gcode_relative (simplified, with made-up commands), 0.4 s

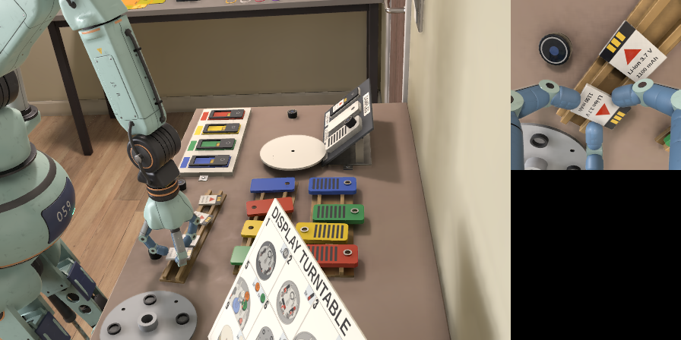R 375 -117 28, 0 0 -100, 100 0 0, 35, tips 0 -25 132, 23 12 133, -23 12 133. Base. Camera 729 -1027 803, -16 83 -53, 99 13 -10

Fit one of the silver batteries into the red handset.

G91 G1 X-2.0 Y59.0 Z45.8 A0.0 B0.0 C0.0 S20.5
